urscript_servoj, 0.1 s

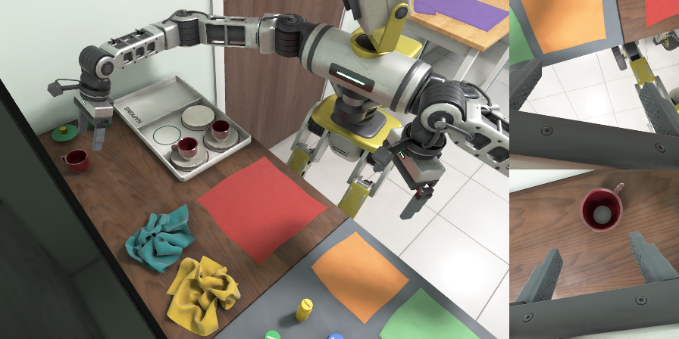R joints 81 63 -73 71 77 -74 16, 568 -480 106, 39 -6 -92, -16 -99 0, 76. L joints 103 60 -71 128 115 -109 35, 303 218 222, 0 0 -100, -63 -78 0, 110. Torso joints 314. Base. Camera 813 236 750, -53 -38 -76, -63 78 5
servoj([1.4060, 1.1060, -1.2826, 1.2339, 1.3469, -1.2852, 0.2799]) # right
rq_move(79) # right
servoj([1.7928, 1.0501, -1.2392, 2.2414, 2.0015, -1.9015, 0.6026]) # left
rq_move(0) # left
set_torso([0.314])
set_base([0.000, 0.000, 0.0000])

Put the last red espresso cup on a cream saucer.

servoj([1.3944, 1.0235, -1.2807, 1.0645, 1.3332, -1.2395, 0.2152]) # right
